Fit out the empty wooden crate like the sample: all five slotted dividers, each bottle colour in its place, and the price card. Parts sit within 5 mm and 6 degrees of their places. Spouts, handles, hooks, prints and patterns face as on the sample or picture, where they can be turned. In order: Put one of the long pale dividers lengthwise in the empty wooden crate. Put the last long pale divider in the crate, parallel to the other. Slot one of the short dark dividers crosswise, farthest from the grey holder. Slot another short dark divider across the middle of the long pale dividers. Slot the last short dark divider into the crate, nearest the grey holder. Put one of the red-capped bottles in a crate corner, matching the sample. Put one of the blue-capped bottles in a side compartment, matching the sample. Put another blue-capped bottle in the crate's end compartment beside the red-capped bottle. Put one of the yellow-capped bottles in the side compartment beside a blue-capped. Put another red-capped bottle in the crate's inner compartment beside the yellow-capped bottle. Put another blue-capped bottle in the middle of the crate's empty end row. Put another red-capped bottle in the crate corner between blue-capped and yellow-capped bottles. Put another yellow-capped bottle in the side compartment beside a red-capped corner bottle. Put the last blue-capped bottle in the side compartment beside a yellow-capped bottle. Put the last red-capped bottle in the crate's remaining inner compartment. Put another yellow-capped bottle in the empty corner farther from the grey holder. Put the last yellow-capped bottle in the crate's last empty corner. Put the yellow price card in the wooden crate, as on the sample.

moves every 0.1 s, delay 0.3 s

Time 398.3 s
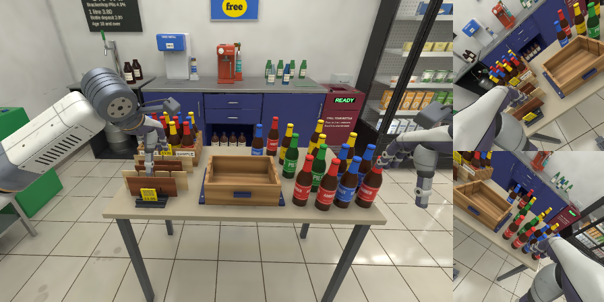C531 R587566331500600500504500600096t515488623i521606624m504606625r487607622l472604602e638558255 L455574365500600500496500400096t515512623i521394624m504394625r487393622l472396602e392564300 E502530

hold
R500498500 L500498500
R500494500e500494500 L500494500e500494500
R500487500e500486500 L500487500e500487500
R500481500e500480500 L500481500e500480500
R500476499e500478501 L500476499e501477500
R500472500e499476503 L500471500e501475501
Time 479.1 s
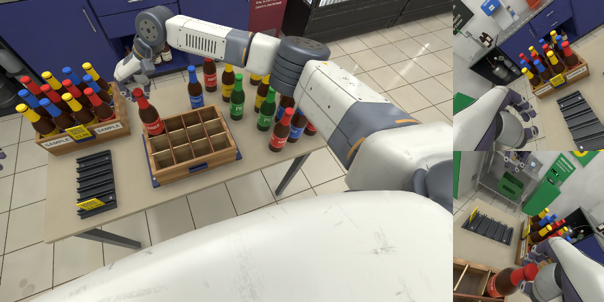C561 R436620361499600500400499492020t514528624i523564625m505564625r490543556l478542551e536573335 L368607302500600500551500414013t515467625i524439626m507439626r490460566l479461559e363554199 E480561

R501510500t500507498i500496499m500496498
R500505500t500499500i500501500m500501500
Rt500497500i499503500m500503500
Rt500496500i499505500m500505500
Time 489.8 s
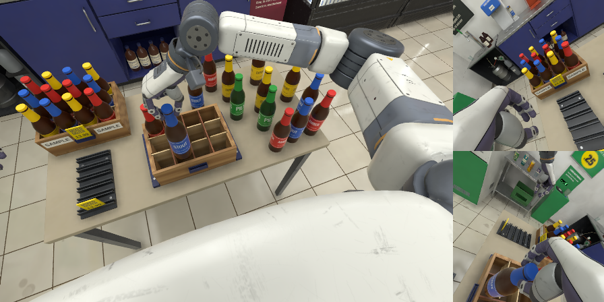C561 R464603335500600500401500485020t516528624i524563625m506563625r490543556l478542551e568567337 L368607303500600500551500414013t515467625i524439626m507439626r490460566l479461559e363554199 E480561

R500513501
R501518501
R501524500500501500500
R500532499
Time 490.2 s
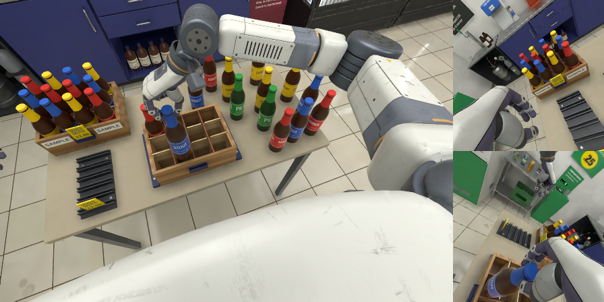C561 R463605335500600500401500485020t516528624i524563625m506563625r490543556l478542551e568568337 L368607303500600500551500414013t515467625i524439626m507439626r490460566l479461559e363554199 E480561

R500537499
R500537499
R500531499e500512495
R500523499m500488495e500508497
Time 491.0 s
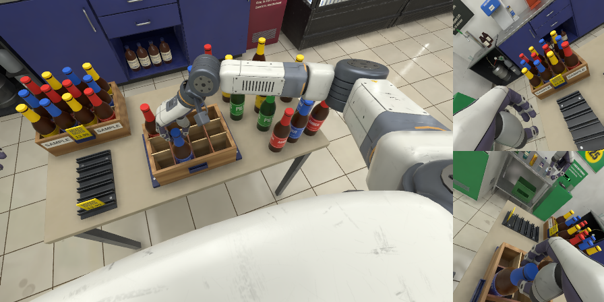C561 R463630335500600499401500486020t516528624i524564625m506564625r490543556l478542551e568579333 L368607303500600500551500414013t515467625i524439626m507439626r490460566l479461559e363554199 E480561

Rt500495500i500508500m500508500r500499502l500499501
Rt500495500r500496504l501497503
Rt500497500m500504500r500499505l500499504
Rt499500500r500499503l500499503
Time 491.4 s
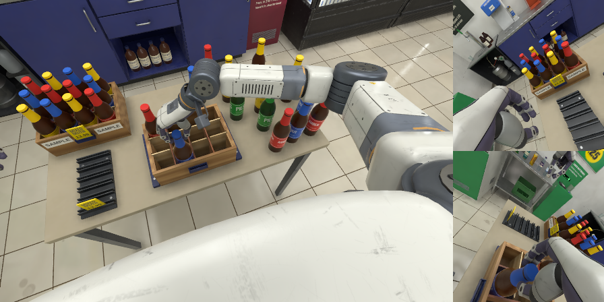C561 R463632335499600500401499486028t515524624i524567626m506567625r490543556l478542551e568581332 L368607303500600500551500414013t515467625i524439626m507439626r490460566l479461559e363554200 E480561

R501496500t500501500m500501500r500501505l501499505
R501488500i499500500
R502476501t500498500i499503500m500503500l501499504
R505462503r500500502
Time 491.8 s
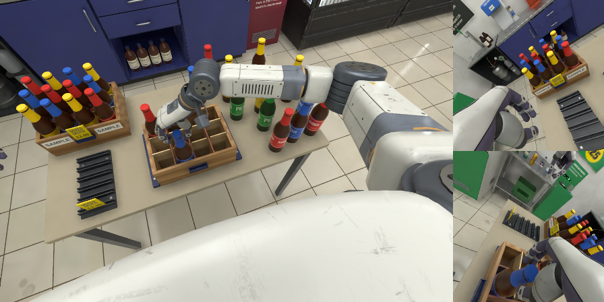C561 R463632335500600500401500486036t515521624i524572626m506572625r490541561l478540556e568580332 L368607303500600500551500414013t515467625i524439626m507439626r490460566l479461559e363554200 E480561

R515462509500502500500i500502500l500500501
R531475517500503500500r500499501
R544491523500504500500r500499501
R549498526500504500500
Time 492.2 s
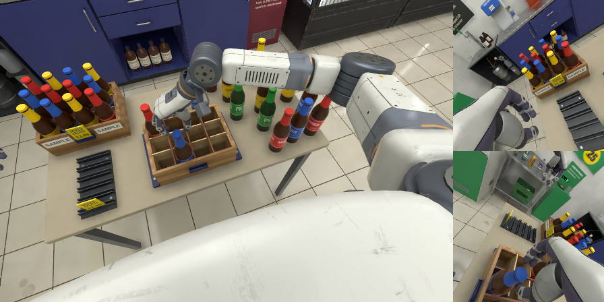C561 R466618337499600500401499487040t515519624i523575626m506575625r490541565l479539559e572575334 L368607303500600500551500414013t515467625i524439626m507439626r490460566l479461559e363554200 E480561

R548501525500504500500e539491486
R547501525500505500500e536490485
R547501526500505499500e533491484
R547501526499504499500e529492484
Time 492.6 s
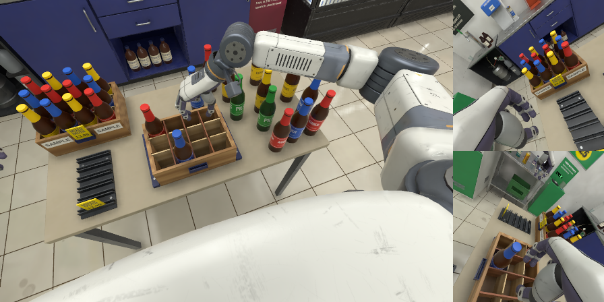C561 R483616346499600500400499492041t515519624i524575626m506575625r490540566l479539560e584572330 L368607303500600500551500414013t515467625i524439626m507439626r490460566l479461559e362554199 E480561

R548501526499504500500e528492483
R548501526500504500500e525493483
R549502526500505499500e522492484
R548502526500504499500
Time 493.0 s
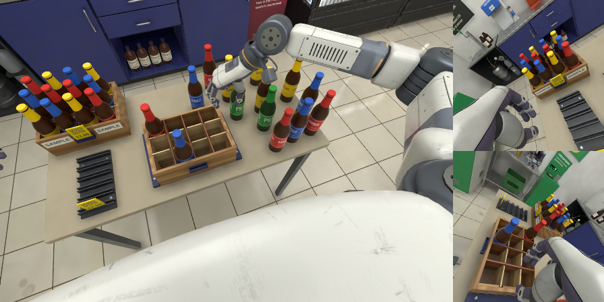C561 R503616357500600500400500499041t515519624i524575626m506575625r490540566l479539560e598568324 L368607303500600500551500414013t515467625i524439626m507439626r490460566l479461559e363554200 E480561

R546501525500504500500
R547501526500504500500
R548501526500505500500
R548502525500505499500
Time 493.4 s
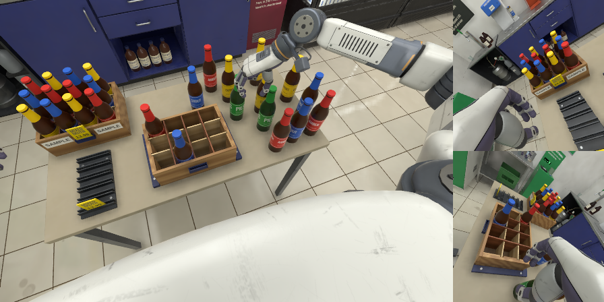C561 R523617368500600500400500505041t515519624i524575626m506575625r490540566l479539560e608565317 L368607303500600500551500414013t515467625i524439626m507439626r490460566l479461559e363554200 E480561

R548501526500504499500
R548501526500504500500
R547501526500504500500e502496498
R548501526500504499500e499496502
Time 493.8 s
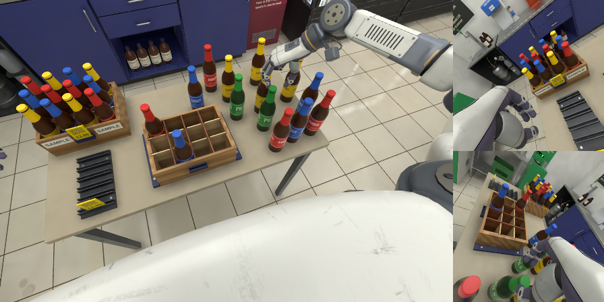C561 R546618380500600499401500513041t515519624i524575626m506575625r490540566l479539560e613563312 L368607303500600500551500414013t515467625i524439626m507439626r490460566l479461559e363554200 E480561

R548502526500504499500
R546505525500504499500
R542508523500504500500
R536509520500504500500
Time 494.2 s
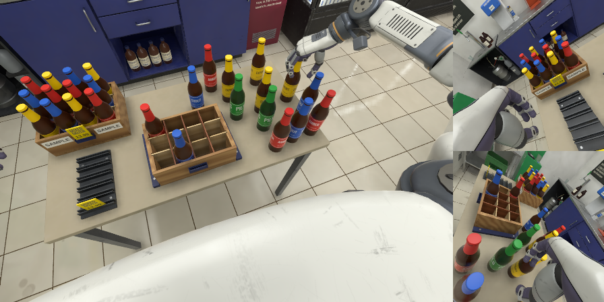C561 R564618389500600499402500518041t515519624i524575626m506575625r490540566l479539560e614562312 L368607303500600500551500414013t515467625i524439626m507439626r490460566l479461559e363554200 E480561

R527509515501503499500
R517506509501502499500
R509504504
R504502502
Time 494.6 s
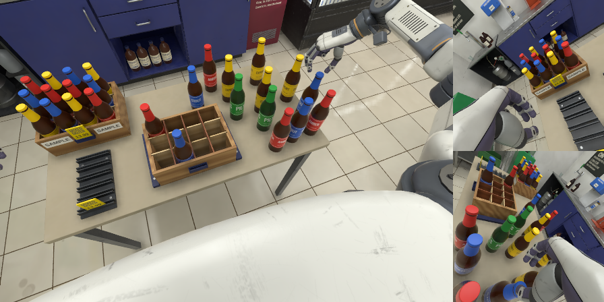C561 R581621398499600499403499524041t515519624i524575626m506575625r490540566l479539560e609564316 L368607303500600500551500414013t515467625i524439626m507439626r490460566l479461559e363554199 E480561

hold
R500500500
hold
R500504500i500499500m500499500
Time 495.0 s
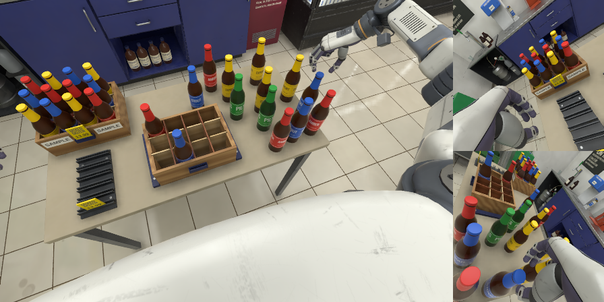C561 R585622400500600500403500525041t515519624i524575626m506575625r490540566l479539560e607565318 L368607303500600500551500414013t515467625i524439626m507439626r490460566l479461559e363554200 E480561

R500512501
R499518501t500502500i500498500
R500522501t501512499i500494499m500495499r500500498l500501499
R500521500t500505500i500494500m500495500r499500500l500501500
R500516500t500504500i500495500m500495500r500500501
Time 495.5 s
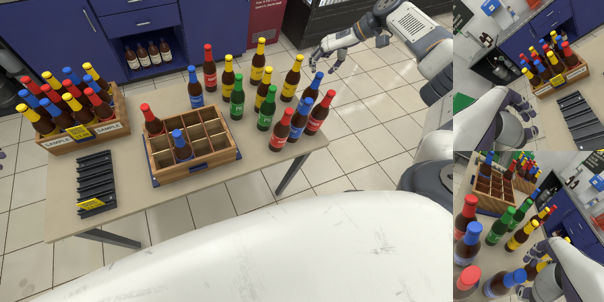C561 R585625400500600500403500525040t515519624i524574626m506574625r490540566l479539560e606566319 L368607303500600500551500414013t515467625i524439626m507439626r490460566l479461559e363554200 E480561

R500509500t500497500i500496500m500496500r500500501l500500501
R500505500t500498500i500495500m500495500
Ri500495500m500495500
R500501500i500495500m500495500
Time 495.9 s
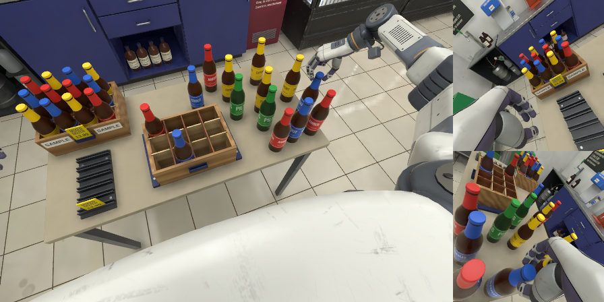C561 R585633400500600500403500525029t515525624i524568626m506570625r490540566l478540559e604569319 L368607303500600500551500414013t515467625i524439626m507439626r490460566l479461559e363554199 E480561

Ri500501500m500495500
Rm500495500
Rt501505499i500496499m500498499
Rt501516497i499490498m500494497r500500497l501500498
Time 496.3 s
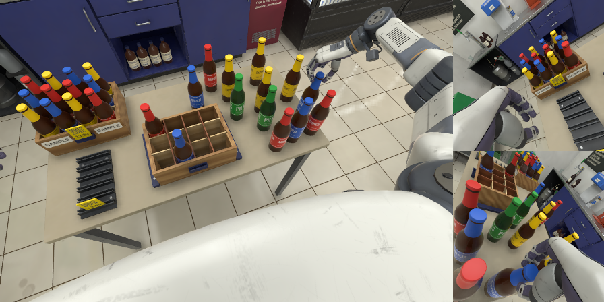C561 R584634401500600500403500525025t515523624i524563626m506563625r490540566l478539560e603570320 L368607303500600500551500414013t515467625i524439626m507439626r490460566l479461559e363554200 E480561

Rt501517496i499490497
R500497500m500494497r500500497l501500497
R500490500t501518496i498490497m500492497r500500497l501500497
R500477500500501500500t502520495i498489497m500491496r500500497e509486497
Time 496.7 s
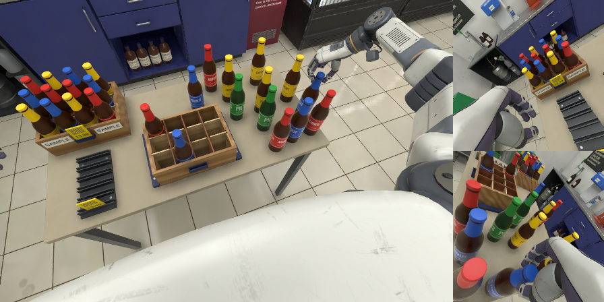C561 R585634401500600500403500525023t515524624i524563625m506562625r490540566l478539559e603570320 L368607303500600500551500414013t515467625i524439626m507439626r490460566l479461559e363554200 E480561

R499461500500502500500t502523493i498488496m499490495r500500497l500500498
R499447499500503500500t502525492i498486495m499488494r500500497l500500498
R499442499t502526491i497485495m499487494l500500498
R500441500500502500500t503528490i497483494m500485493r500501497l500501498
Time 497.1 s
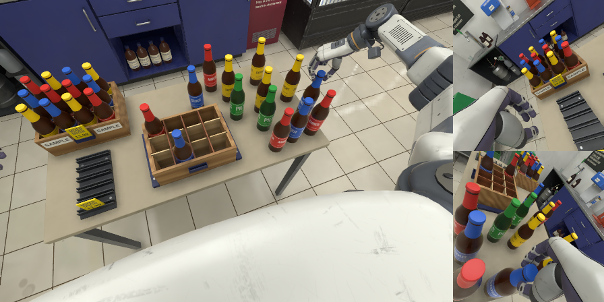C561 R584629400500600499403501525022t515525624i524563626m507562625r490540561l479539555e606565318 L368607302500600500551500414013t515467625i524439626m507439626r490460566l479461559e362554199 E480561

R499442500500503500500m500486494l500501498
R496443498500503500500
R491443496500503500500
R483447493500503500500m498485493r499501499l500501499e504483497
